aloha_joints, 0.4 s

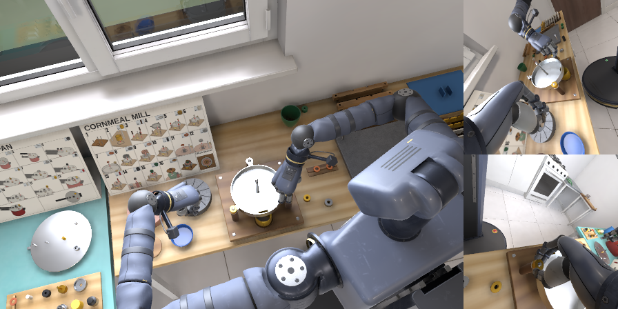R joints 64 24 -88 105 91 -61 -48, 349 41 120, 0 0 -100, -52 85 0, 15, tips 16 32 123, 25 62 125, 6 63 125, -9 41 58, -21 40 52. L joints 82 84 -92 107 120 -62 -68, 416 340 212, 0 0 -100, -18 98 0, 0, tips 13 -38 121, 24 -47 125, 5 -49 125, -10 -42 57, -22 -41 52. Torso joints 749. Base. Camera -46 341 1307, 46 -15 -88, -47 -88 -9
[1.429, 1.459, -1.613, 1.869, 2.102, -1.085, -1.179, 0.00, 0.013, -0.038, 0.121, 0.024, -0.047, 0.125, 0.005, -0.049, 0.125, -0.010, -0.042, 0.057, -0.022, -0.041, 0.052, 1.118, 0.422, -1.532, 1.832, 1.596, -1.067, -0.836, 0.16, 0.016, 0.032, 0.123, 0.025, 0.062, 0.125, 0.006, 0.063, 0.125, -0.009, 0.041, 0.058, -0.021, 0.040, 0.052, 0.749, 0.000, 0.000, 0.000]

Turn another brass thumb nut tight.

[1.429, 1.458, -1.614, 1.867, 2.101, -1.085, -1.180, 0.00, 0.017, -0.060, 0.110, 0.021, -0.039, 0.120, 0.005, -0.039, 0.118, -0.010, -0.043, 0.056, -0.021, -0.041, 0.051, 1.021, 0.527, -1.536, 2.100, 0.914, -0.967, 0.210, 0.00, 0.018, 0.061, 0.111, 0.021, 0.047, 0.120, 0.005, 0.047, 0.118, -0.010, 0.042, 0.057, -0.021, 0.041, 0.051, 0.749, 0.000, 0.000, 0.000]
